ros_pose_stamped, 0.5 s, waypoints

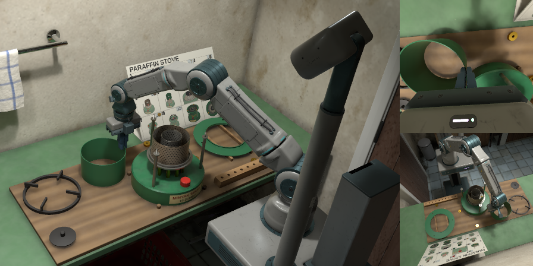R 653 231 116, 0 -1 -100, 3 -100 1, 3. Base. Camera -630 977 1253, 62 -53 -58, -58 -81 12
pose: {position: {x: 0.6525, y: 0.2313, z: 0.1159}, orientation: {x: 1.000, y: 0.014, z: -0.001, w: 0.003}}
gripper: {position: 0.0030}
base: {forward: 0.0000, left: 0.0000, turn_left: 0.000}

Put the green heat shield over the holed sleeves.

pose: {position: {x: 0.6143, y: 0.2191, z: 0.3037}, orientation: {x: 1.000, y: 0.013, z: 0.000, w: 0.001}}
gripper: {position: 0.0000}
base: {forward: 0.0000, left: 0.0001, turn_left: 0.000}
